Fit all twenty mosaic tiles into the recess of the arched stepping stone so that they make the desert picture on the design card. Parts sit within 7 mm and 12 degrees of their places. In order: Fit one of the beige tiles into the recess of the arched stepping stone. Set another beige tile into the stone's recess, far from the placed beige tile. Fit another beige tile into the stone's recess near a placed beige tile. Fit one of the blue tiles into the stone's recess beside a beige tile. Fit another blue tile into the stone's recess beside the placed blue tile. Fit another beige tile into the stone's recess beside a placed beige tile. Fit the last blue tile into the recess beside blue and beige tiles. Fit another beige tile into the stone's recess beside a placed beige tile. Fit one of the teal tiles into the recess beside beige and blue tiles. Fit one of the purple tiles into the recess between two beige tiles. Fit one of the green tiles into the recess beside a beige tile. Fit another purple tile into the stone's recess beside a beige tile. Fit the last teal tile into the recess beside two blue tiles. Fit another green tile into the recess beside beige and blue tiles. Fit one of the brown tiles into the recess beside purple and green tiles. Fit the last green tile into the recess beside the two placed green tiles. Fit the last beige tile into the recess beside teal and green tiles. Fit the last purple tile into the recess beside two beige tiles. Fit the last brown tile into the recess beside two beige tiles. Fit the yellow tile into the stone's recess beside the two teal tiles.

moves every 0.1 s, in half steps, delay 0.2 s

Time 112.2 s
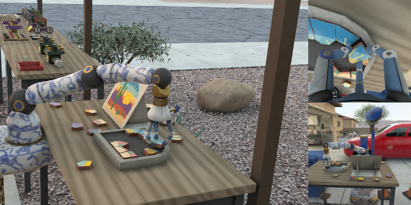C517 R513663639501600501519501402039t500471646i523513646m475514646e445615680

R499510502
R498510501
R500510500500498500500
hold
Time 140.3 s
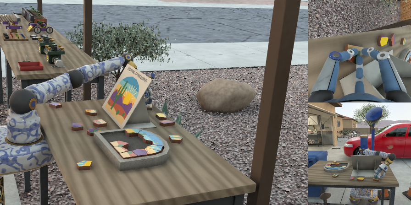C517 R501672791550574455471466411012t500486647i512507646m488507646e410641766

hold
R500504500t500498501
R499504502501498502500
R497504505501496504500t500497501
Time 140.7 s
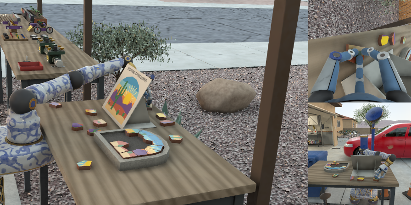C517 R501673791551573454469466411011t500488646i512507646m488507646e410641766

R496502507504496505500
R497502511506494507500t500495502m499500501
R495502514506492509500
R492502517507492511500t500495502
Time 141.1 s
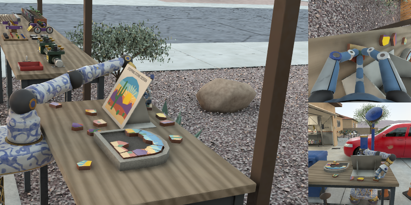C517 R500673793550575457472467410010t500488645i512507646m489507646e409641766

R491504519509490512500t500495502
R489504522510488514500t500494502m498499500
R486502526511484516500t500494503
R485500529511482516500t500500501
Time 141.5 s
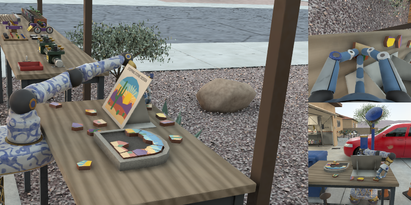C517 R498673796546581465481471406012t500485647i512507646m490508646e409638766

R484500531511480518500t500503499m495499501
R482500532511478518500m499500501
R479498530512476520500
R475498532510474520500
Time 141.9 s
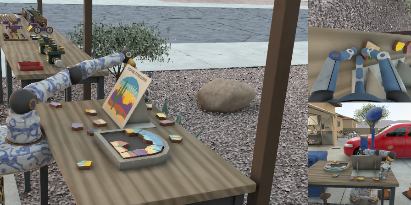C517 R494674803540589477498476403013t500485647i512507646m487507647e409634765

R475500530507474519500
R474500528506474515500
R471500524506474513500
R470498520504476514500
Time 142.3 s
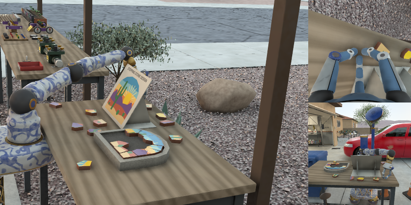C517 R489674810531594489519483403013t500486647i512507646m487507647e409631765

R469498517503478512500e482498509
R468500513502480508500
R466500511502482506500
R465498507502484506500
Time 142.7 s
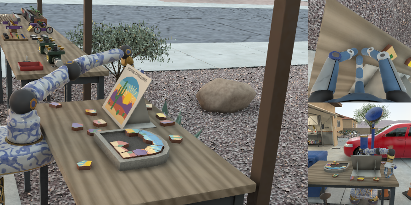C517 R481674814525597497538487408012t500486647i512507646m487507647e404630767

R463500502500486506500
R460500498499490504500
R462500498501492502500
R466500497501494502500
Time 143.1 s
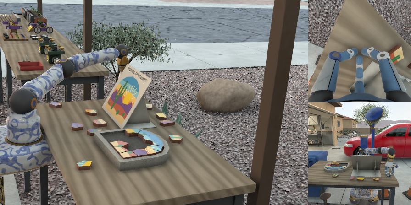C517 R474674815522598499546489412012t500486647i512507646m487507647e395628770

R476500496499494502500
R482498496
R489498497
hold
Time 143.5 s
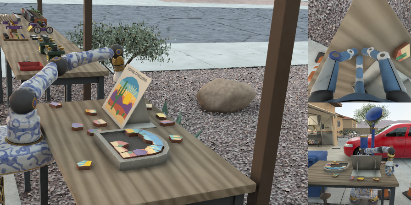C517 R469674814521598500550489414012t500486647i512507646m487507647e388627772

hold
hold
R500498500t500495500i505503500m496503499
R500494500t500489500i510506500m491506499
R503484497499502498500t500489500m491506500
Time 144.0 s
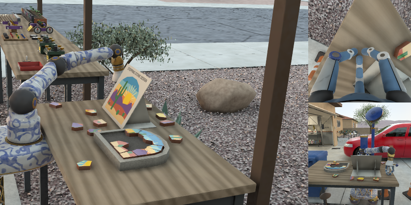C517 R468673814521598500550489414014t500485647i513508646m487507647e387627772

R511480495499506496500
R519484493498510494500
R528490490495514491500
R538492488494520487500
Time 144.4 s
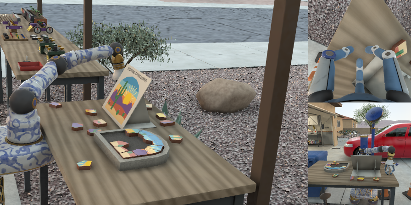C517 R470670813523597498546487412035t500474647i522513646m478513647e389626771

R545494484493526483500
R551496482495528481500
R555494481494528479500
R557496480496528478500
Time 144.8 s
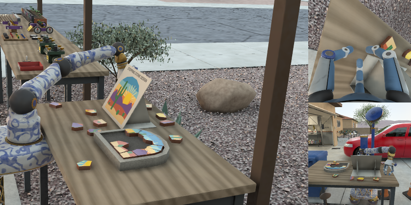C517 R480669810533594489528479406036t500474647i522513646m478513647e395629770

R556496479496528476500
R555496475495526474500
R554498471493524473500
R551498466490520472500e520532499
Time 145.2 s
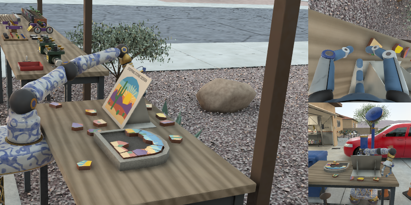C517 R492668805544587478505473404036t500474647i522513646m478513647e404632768

R546502463486516473500
R540502462487512475500
R535502460487510476500
R527504462488506480500
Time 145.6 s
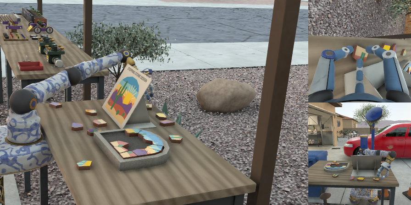C517 R502668797556575465487466407036t500474647i522513646m478513647e406639768

R521506463489502484500
R517504462492500488500
R515504463493500489500
R513508472494500491500
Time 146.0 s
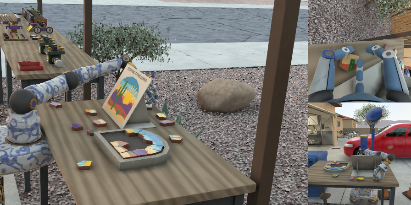C517 R508669789563565459480462410036t500474647i522513646m478513647e402645770

R510512483
R506514490
R503514495
R502514499
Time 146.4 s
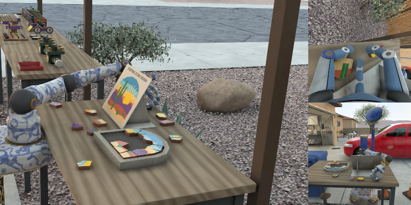C517 R510671784566562457479460411036t500474647i522513646m478513647e400649771

R500512500
R500508500
R500504500
R500502500
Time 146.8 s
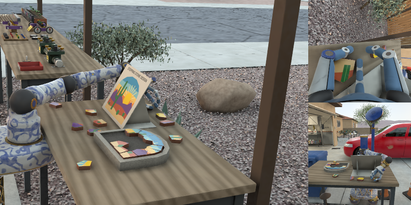C517 R510674784566562457479460411036t500474647i522513646m478513647e400650771

hold
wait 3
R495500505
R491502511
R488502518
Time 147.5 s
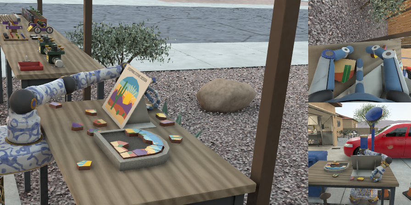C517 R510674784566562457479460411036t500474647i522513646m478513647e399650771

R487500522e508504498
R489500528
R488500530
R486500533
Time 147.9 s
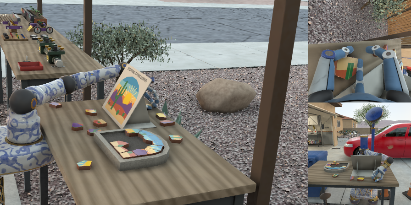C517 R507674789566562457479460411036t500474647i522513646m478513647e400651771

R486500533m499499500
R486500533500498500500
R484500533
R481500538500496500500
